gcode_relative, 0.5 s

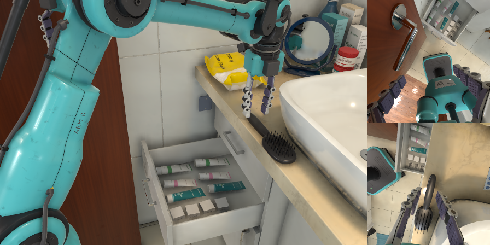R 619 -354 891, 0 0 -100, 72 -70 0, 42. L 422 81 1034, 0 0 -100, 0 -100 0, 116. Camera -113 -530 1349, 72 39 -57, 48 -88 0

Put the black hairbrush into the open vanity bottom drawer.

T1 G91 G1 X0.8 Y-2.9 Z-26.0 A0.0 B0.0 C0.5 S41.5
